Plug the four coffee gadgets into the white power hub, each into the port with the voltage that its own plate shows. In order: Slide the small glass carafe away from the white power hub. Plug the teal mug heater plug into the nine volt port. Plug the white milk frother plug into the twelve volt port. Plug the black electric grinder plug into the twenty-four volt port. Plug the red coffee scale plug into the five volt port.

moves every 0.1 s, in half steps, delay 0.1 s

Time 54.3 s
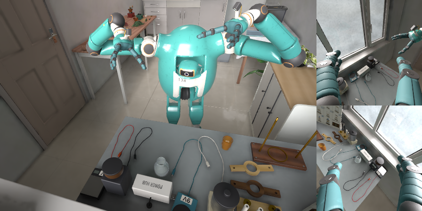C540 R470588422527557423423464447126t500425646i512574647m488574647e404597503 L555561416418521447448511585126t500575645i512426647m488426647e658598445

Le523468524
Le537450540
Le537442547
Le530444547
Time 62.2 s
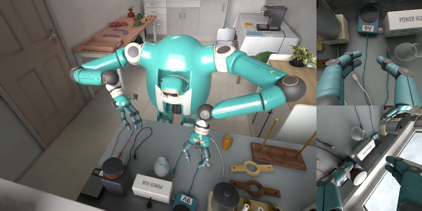C540 R472642383540572443560433456075t500453645i512546647m488546647e390617460 L538679360483591462408499539034t500526645i512475646m488475646e616595379

R535538485496476528500 L500528494
R535538485497476530500 L499514498
R535538485497478530500
R535536485499478530500
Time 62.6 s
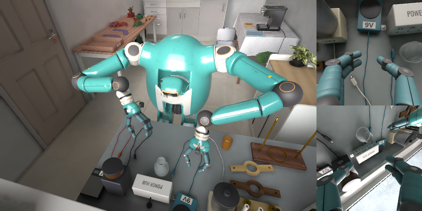C540 R479649380534578447578445469075t500453645i512546647m488546647e396621447 L538684359482591461408499539034t500526645i512475646m488475646e616600378

R535538485499478530500
R533538486500478529500
R533540486502478529500
R533540486503478530500
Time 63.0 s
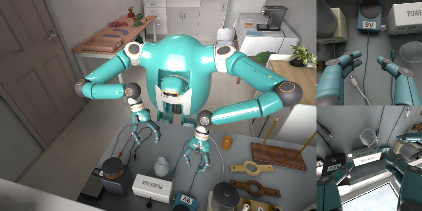C540 R487659376523585452593467486075t500453645i512546647m488546647e404623434 L538684359482591461408499539034t500526645i512475646m488475646e616600378

R533542486503476530500
R531542484505476530500
R526542484506478527500
R521540485508480525500
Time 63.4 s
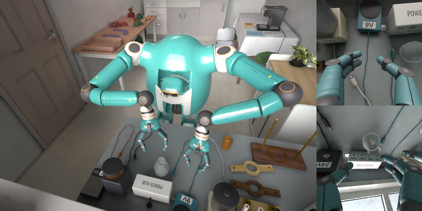C540 R493667374513589457599487501075t500453645i512546647m488546647e415623423 L538684359482591461408499539034t500526645i512475646m488475646e616600378

R515538487505486517500
R510534491503492510500
R505522494
R501512496
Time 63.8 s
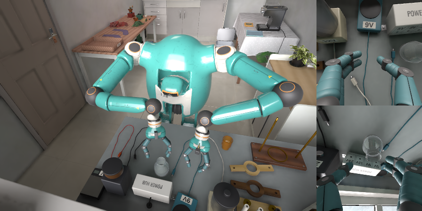C540 R497677371504592462599500512075t500453645i512546647m488546647e423624417 L538684359482591461408499539034t500526645i512475646m488475646e616600378

hold
hold
hold
R504504499t500509500i500492500m500492500
R509512495t500512500i500488500m500488500
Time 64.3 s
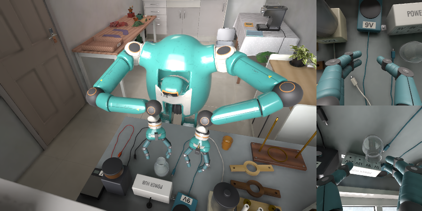C540 R497677370505592461599500512075t500453645i512546647m488546647e423625417 L538684359482591461408499539034t500526645i512475646m488475646e616600378

R512522492t500512500i500488500m500488500
R514528492t500512500i500488500m500488500
R510530493t500503500i500497500m500497500
R507530496t500513497i500490498m500490498
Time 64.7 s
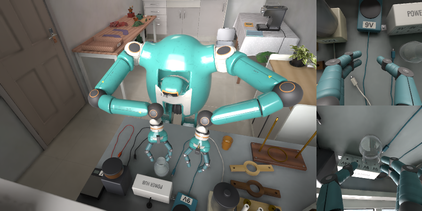C540 R499682369505592461599500512051t500466645i512534647m488534647e426627417 L538684359482591461408499539034t500526645i512475646m488475646e616600378

R503524497t500504500i500495500m500495500
R500516500t500511497i500491498m500491498
Rt500520494i500484496m500485496
R500506500t500527490i500480494m500481494
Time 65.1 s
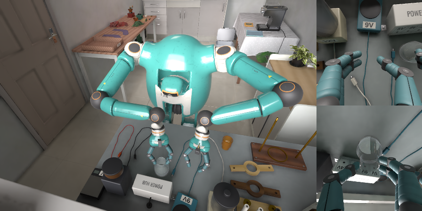C540 R500686368505592461599500512041t500471645i512529646m488529646e427630417 L538684359482591461408499539034t500526645i512475646m488475646e616600378

R500506500t500523492i500483495m500483495
Ri500482496m500483496
Rt500521493i500484496m500485496
Rt500520494m500485497
Rt500519495i500485497m500486497
Rt500518495i500486497m500487497
hold
Rt500517495i500487497m500488497
R499504502t500516496i500488498m500489498
R496498507 L490500501504500499500
R492492515t500515496 L478500504508500498500
